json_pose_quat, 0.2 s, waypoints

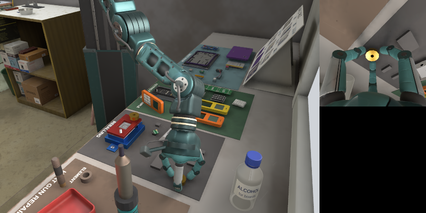R 537 296 18, 0 1 -100, -98 18 0, 41, tips 0 -29 152, 25 15 152, -25 14 152. Base. Camera 982 251 518, -85 -2 -53, -2 100 0
{"arm": {"position": [0.537, 0.296, 0.018], "rotation": [0.001, -0.642, 0.767, 0.002], "gripper": 0.041, "thumb": [0.000, -0.029, 0.152], "index": [0.025, 0.015, 0.152], "middle": [-0.025, 0.014, 0.152]}, "base": [0.000, 0.000, 0.000]}

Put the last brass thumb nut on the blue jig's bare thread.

{"arm": {"position": [0.538, 0.297, 0.019], "rotation": [0.001, -0.639, 0.769, 0.002], "gripper": 0.034, "thumb": [0.000, -0.026, 0.152], "index": [0.021, 0.013, 0.152], "middle": [-0.021, 0.012, 0.152]}}
